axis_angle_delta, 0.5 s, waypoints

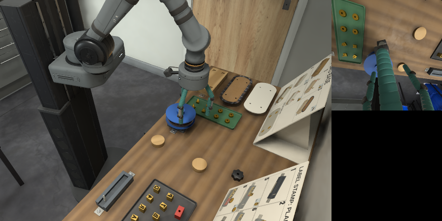R 500 -71 109, 0 0 -100, 62 -78 0, 111. Base. Camera 598 -765 746, -20 72 -67, 96 26 -1

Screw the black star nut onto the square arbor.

position: 10.2 -8.3 0.0; rotation: -0.02 -0.01 1.00 24.4; gripper: 8.0
base: 0.0 0.0 0.0
